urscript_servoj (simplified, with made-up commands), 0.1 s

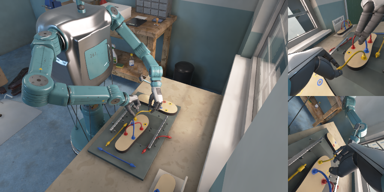R joints 93 54 -109 109 96 -27 -50, 477 -154 118, 31 5 -95, 1 100 5, 10, tips 15 29 124, 15 64 125, 6 43 74. L joints 50 13 -55 81 47 -55 26, 520 -47 61, -20 -34 -92, -87 50 0, 2, tips 16 -34 124, 16 -58 126, 6 -44 68. Torso joints 295. Base. Camera 806 -745 817, -33 68 -65, 89 46 3
right: servoj([1.6208, 0.9427, -1.9091, 1.8950, 1.6830, -0.4763, -0.8780])
right: rq_move(230)
right: set_thumb([0.015, 0.029, 0.124])
right: set_index([0.015, 0.064, 0.125])
right: set_middle([0.006, 0.043, 0.074])
left: servoj([0.8667, 0.2218, -0.9679, 1.4081, 0.8139, -0.9600, 0.4560])
left: rq_move(250)
left: set_thumb([0.016, -0.034, 0.124])
left: set_index([0.016, -0.058, 0.126])
left: set_middle([0.006, -0.044, 0.068])
set_torso([0.295])
set_base([0.000, 0.000, 0.0000])

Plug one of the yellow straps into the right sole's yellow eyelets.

right: servoj([1.6668, 0.9222, -1.9555, 1.9376, 1.2825, -0.4618, -0.2348])
left: servoj([0.8520, 0.2082, -0.9811, 1.3712, 0.7929, -0.9268, 0.4425])
left: rq_move(255)
left: set_thumb([0.016, -0.038, 0.123])
left: set_index([0.017, -0.053, 0.125])
set_base([0.000, 0.000, -0.0001])
